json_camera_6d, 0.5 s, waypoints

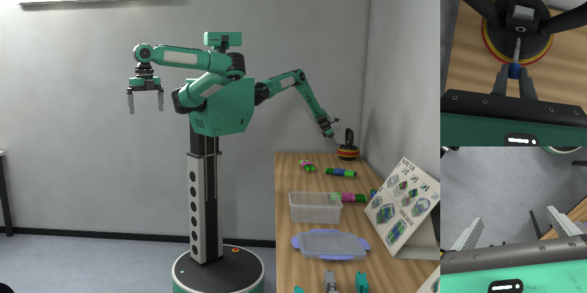R -283 -143 1401, 1 97 23, 80 -15 59, 110. L 811 -19 2562, 51 85 14, -13 23 -96, 19. Base. Camera 692, -2 -97 -23
{"right": {"position": [-0.283, -0.143, 1.401], "rotation": [-0.605, -0.175, 0.777, 0.796, -0.148, 0.587], "gripper": 0.110}, "left": {"position": [0.811, -0.019, 2.562], "rotation": [0.849, -0.477, -0.227, -0.127, 0.233, -0.964], "gripper": 0.019}, "base": [0.000, 0.000, 0.000]}

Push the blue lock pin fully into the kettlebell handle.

{"right": {"position": [-0.282, -0.143, 1.400], "rotation": [-0.605, -0.176, 0.776, 0.796, -0.150, 0.587], "gripper": 0.110}, "left": {"position": [0.818, -0.022, 2.561], "rotation": [0.850, -0.475, -0.225, -0.127, 0.229, -0.965], "gripper": 0.008}, "base": [0.000, 0.000, 0.000]}
